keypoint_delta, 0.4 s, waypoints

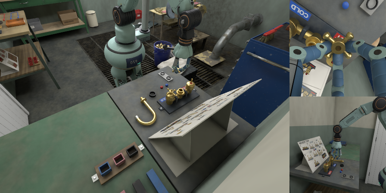R 187 448 629, 0 100 -1, 76 1 65, 12, tips 0 -18 146, 17 10 146, -4 3 145. Base. Camera 600, 0 72 69, 100 0 0

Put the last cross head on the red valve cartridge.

R575497466513501505491500494t500507497i491493495m506497496
